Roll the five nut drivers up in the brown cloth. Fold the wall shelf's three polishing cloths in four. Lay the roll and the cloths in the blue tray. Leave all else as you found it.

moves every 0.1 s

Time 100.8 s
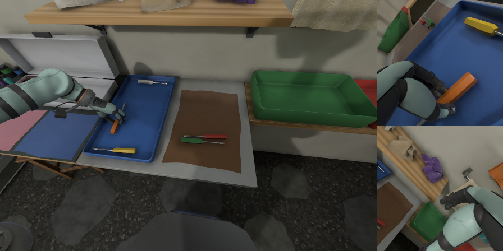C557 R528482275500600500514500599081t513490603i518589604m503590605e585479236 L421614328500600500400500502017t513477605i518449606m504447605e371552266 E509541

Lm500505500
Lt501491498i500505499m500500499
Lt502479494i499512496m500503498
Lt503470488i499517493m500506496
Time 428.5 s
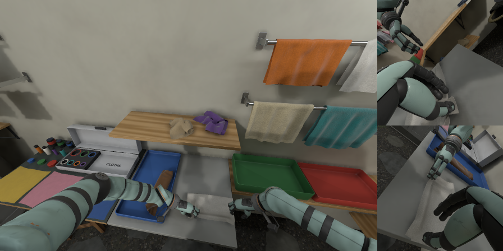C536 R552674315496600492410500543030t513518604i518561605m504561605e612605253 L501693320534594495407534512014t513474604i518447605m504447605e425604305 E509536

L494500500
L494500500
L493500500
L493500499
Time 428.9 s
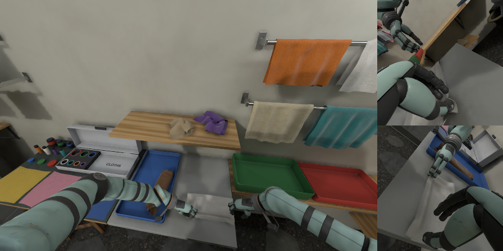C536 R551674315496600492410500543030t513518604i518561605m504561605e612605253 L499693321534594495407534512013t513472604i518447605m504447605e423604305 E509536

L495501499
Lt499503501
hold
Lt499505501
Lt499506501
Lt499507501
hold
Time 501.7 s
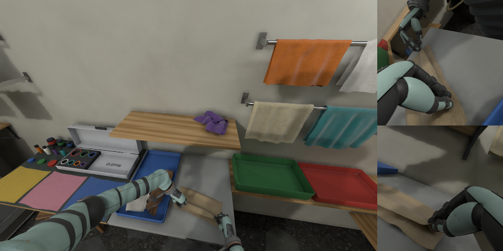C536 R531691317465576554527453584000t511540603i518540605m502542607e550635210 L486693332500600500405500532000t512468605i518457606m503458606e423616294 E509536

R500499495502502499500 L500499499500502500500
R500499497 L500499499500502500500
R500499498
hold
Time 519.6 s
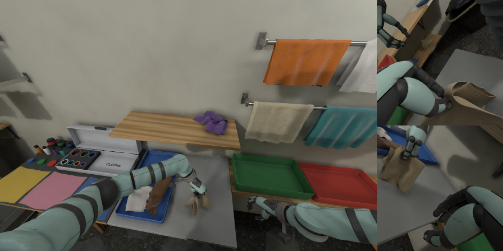C536 R562657310480598501459491591024t513521604i518558605m503558605e625565261 L508667331500600500409500542000t511469604i514458605m506462553e430608303 E509536

L498482500
L497485499
L498489499
hold
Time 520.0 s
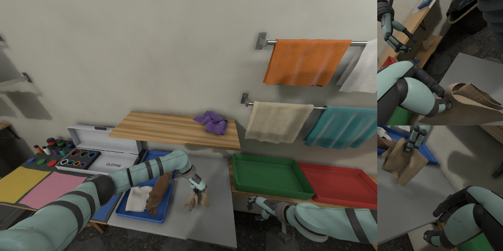C536 R562657310480598501459491591024t513521604i518558605m503558605e625565260 L508661331500600500409500542000t511469604i514458605m506462553e428605305 E509536

hold
hold
hold
hold
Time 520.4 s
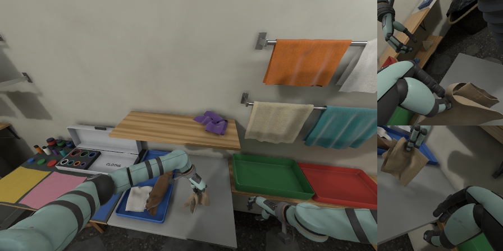C536 R562657310480598501459491591024t513521604i518558605m503558605e625565261 L508660331500600500409500542000t511469604i514458605m506462553e428605305 E509536

hold
hold
hold
hold
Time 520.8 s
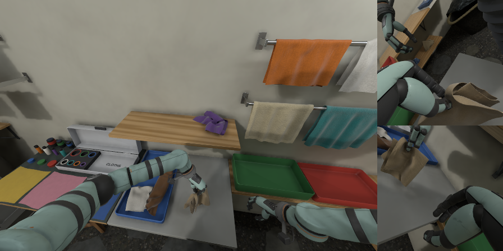C536 R562657310480598501459491591024t513521604i518558605m503558605e625565261 L508660331500600500409500542000t511469604i514458605m506462553e428605305 E509536

hold
hold
hold
hold
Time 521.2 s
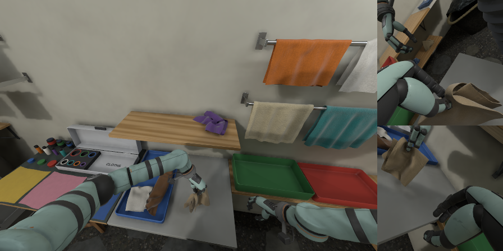C536 R562657310480598501459491591024t513521604i518558605m503558605e625565261 L508660331500600500409500542000t511469604i514458605m506462553e428605305 E509536

hold
hold
hold
hold
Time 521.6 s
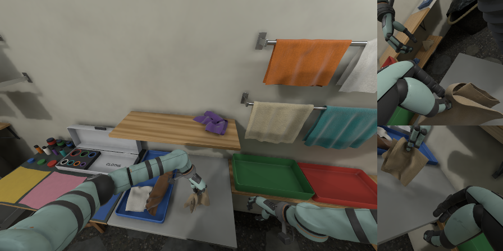C536 R562657310480598501459491591024t513521604i518558605m503558605e625565261 L508660331500600500409500542000t511469604i514458605m506462553e428605305 E509536

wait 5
L499498499
R499498499
Re499498502 L499498499e498500503
R499498499e500498503 Le497502504
Re500499503 L499498499e497506504
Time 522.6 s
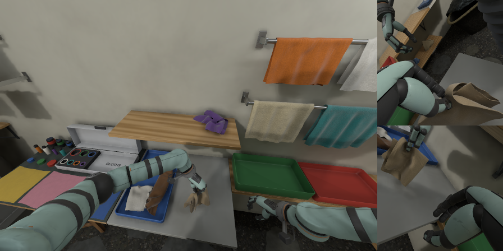C536 R562656310480598501459491591024t513521604i518558605m503558605e625563261 L508659331500600500409500542000t511469604i514458605m506462553e427604305 E509536

R499497500e500498503 Le496507505
Re500498503 Le495508506
Re500498503 Le495510507
Re499497503 L499497499e495511508
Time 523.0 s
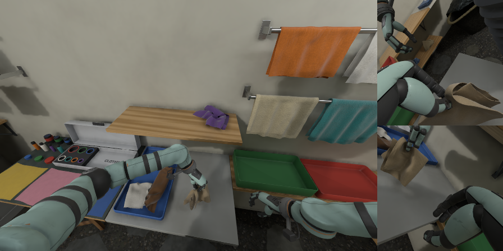C537 R562648308480598501459491591024t513521604i518558605m503558605e625555260 L507652329500600500409500542000t511469604i514458605m506462553e425601306 E509536

Re499497503 Le495511509
Re498497502 Le496511509
Re498497502 Le496511509
Re497497501 Le496511509
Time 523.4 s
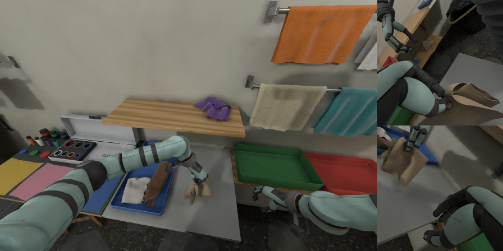C538 R562638305480598501459491591024t513521604i518558605m503558605e624545258 L507642326500600500409500542000t511469604i514458605m506462553e422596307 E509536

Re497498501 Le497510508
Re497498501 Le498509508
Re497498501 Le498508507
R499499499e497499501 L499500499e499507506
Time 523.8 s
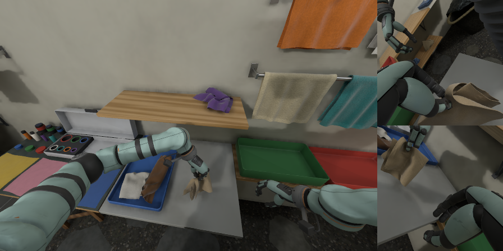C540 R561631302480598501459491591024t513521604i518558605m503558605e623536255 L507634324500600500409500542000t511469604i514458605m506462553e420593308 E509536

R499499499e497499501 Le500505504
Re498499502
R500500499
hold
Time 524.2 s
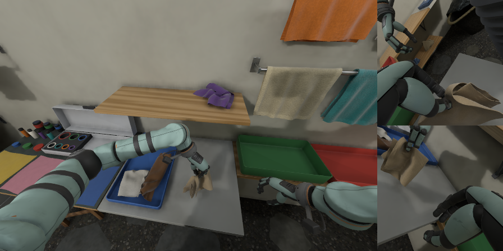C540 R561627301480598501459491591024t513521604i518558605m503558605e622532253 L506630322500600500409500542000t511469604i514458605m506462553e419590307 E509536

hold
R499499499
hold
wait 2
R497498499500499501500
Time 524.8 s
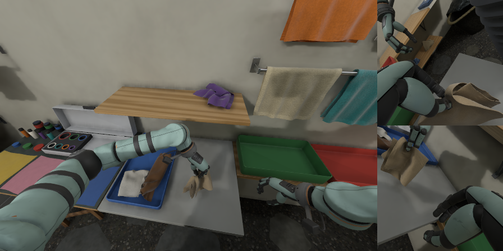C540 R561627301480598501459491591024t513521604i518558605m503558605e622532254 L506630322500600500409500542000t511469604i514458605m506462553e419590307 E509536

R491495500500498503500
R482491502500496506500
R474486502500494510500
R468481501500493513500
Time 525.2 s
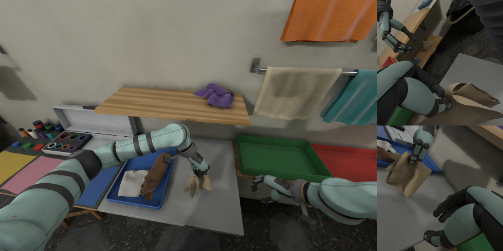C540 R554623302471596499455487588024t513521604i518558605m503558605e622533254 L506630322500600500409500542000t511469604i514458605m506462553e419590307 E509536

R464476499500491515500
R462471497500488516500
R463467494499486516500
R466465491498486514500
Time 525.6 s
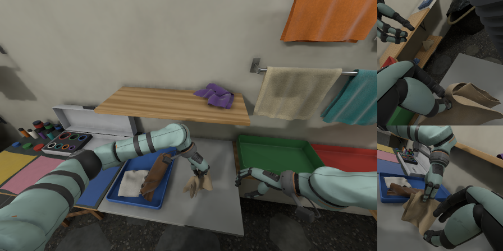C540 R537611301451587491444477580024t513521604i518558605m503558605e623538255 L506630322500600500409500542000t511469604i514458605m506462553e419590307 E509536

R471465489497485511500e506516498
R477466487498485508500e506521496
R487469488498488504500e506521494
R494472490498490500500e506520493 Le501501500
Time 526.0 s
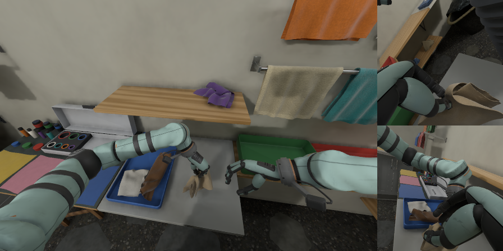C540 R527596295445580477432473568024t513521604i518558605m503558605e625543252 L506629322500600499409500542000t511469604i514458605m506462553e419590307 E509536

R502476493500494495500e506518492 Le501500498
R509479497501498492500e505517491 Le502500499
R515481503502503490500e504515490
R520482509503508488500e504513490
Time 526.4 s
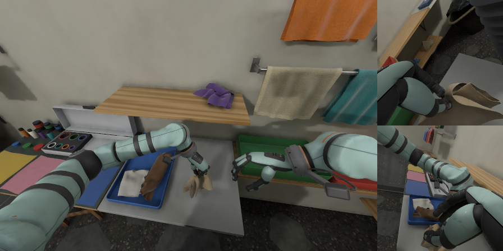C540 R532588295456586476426481565024t513521604i518558605m503558605e628551248 L506630322500600500409500542000t511469604i514458605m506462553e419590307 E509536

R524483513504512488500e505513489
R528483514505516488500e504510488
R529482515506518489500e504510489
R529479515507519491500e504506488
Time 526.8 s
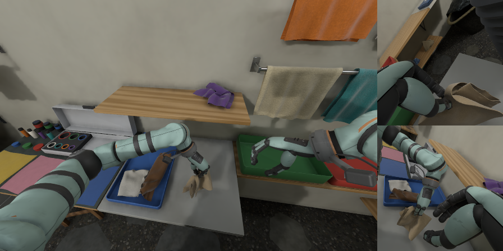C540 R545580301468594491440488579024t513521604i518558605m503558605e630555242 L506629322500600500409500542000t511469604i514458605m506462553e419590307 E509536

R527481512506518493500e503505490
R524481510506517495500e502504492
R520485507505514496500e501505495
R515488505504511497500e501503496
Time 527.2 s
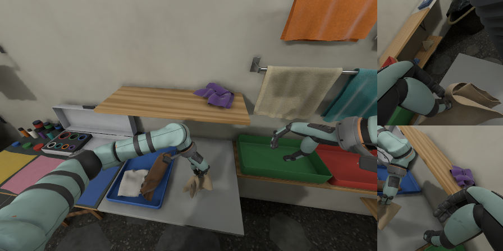C540 R556573307476597506461485591024t513521604i518558605m503558605e631557238 L506630322500600500409500542000t511469604i514458605m506462553e419590307 E509536

R509491503503507498500e500502499 L499499500
R503495500
R500498499
hold
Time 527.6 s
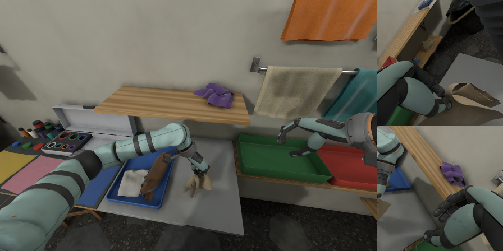C540 R559572308478597510467483593024t513521604i518558605m503558605e631557237 L506630322500600499409500542000t511469604i514458605m506462553e419590307 E509536

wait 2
R499498499 L499498499
Re500501501 Le500500503
R499498499e500503502 L499498499e499502505
Re500505503 Le499505506
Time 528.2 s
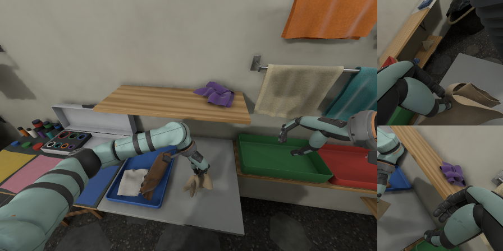C540 R559570308478597510467483593024t513521604i518558605m503558605e631556237 L506629322500600500409500542000t511469604i514458605m506462553e419589308 E509536

R499497499e500505504 L499497500e499507507
Re500506504 Le499508508
Re500507505 Le498508510
Re500508505 Le498509511
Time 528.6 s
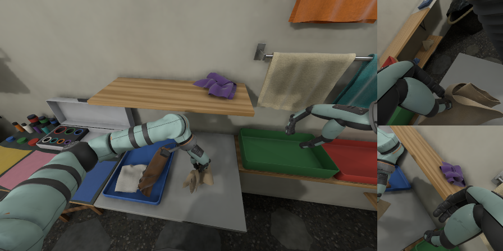C542 R559562304478597510467483593024t513521604i518558605m503558605e630550235 L506620318500600500409500542000t511469604i514458605m506462553e417584307 E509536

Re500509506 Le499510511
Re499509506 Le499509510
Re499509506 L500498498e500509510
Re499509506 Le500508509
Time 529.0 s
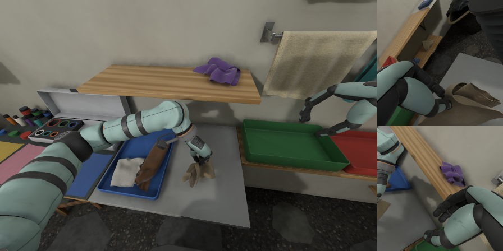C544 R558553299478597510467483593024t513521604i518558605m503558605e629544232 L505611313500600500409500542000t511469604i514458605m506462553e416579307 E509536

R499499498e499509506 L499499499e500507508
Re500508506 Le500506506
R499500499
L499499499
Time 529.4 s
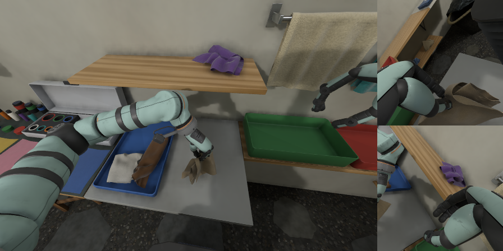C546 R557545295478597510467483593024t513521604i518558605m503558605e628540230 L504603309500600500409500542000t511469604i514458605m506462553e415574305 E509536

hold
hold
hold
R499499500
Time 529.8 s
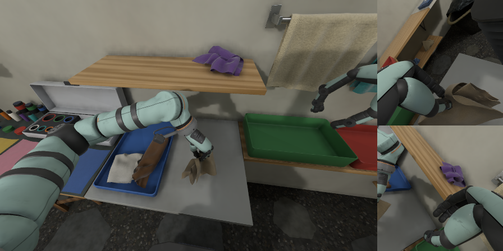C546 R557546295478597510466483593024t513521604i518558605m503558605e629540230 L504604309500600500409500542000t511469604i514458605m506462553e415575306 E509536

hold
hold
hold
hold
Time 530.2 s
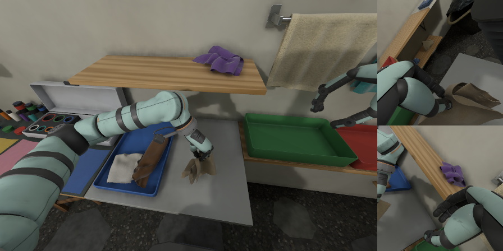C546 R557546295478597510466483593024t513521604i518558605m503558605e628540230 L504604309500600500409500542000t511469604i514458605m506462553e415575306 E509536

hold
hold
hold
hold
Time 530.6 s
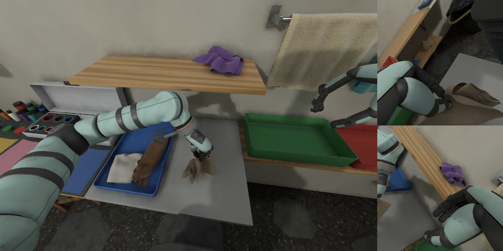C546 R557546295478597510467483593024t513521604i518558605m503558605e628540230 L504604309500600500409500542000t511469604i514458605m506462553e415575306 E509536

hold
hold
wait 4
L494497499500497500500
L489495499500494500500
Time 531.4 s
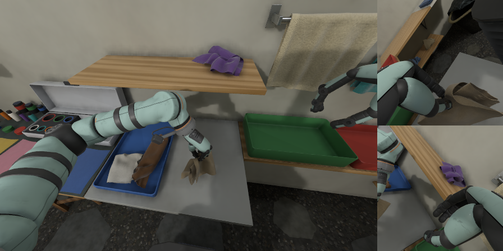C546 R557546295478597510467483593024t513521604i518558605m503558605e628540230 L503604309500600499408500539000t511469604i514458605m506462553e414574305 E509536

L483493499500492500500
L479491500500489500500
L475490500500487500500
L473490500500486500500
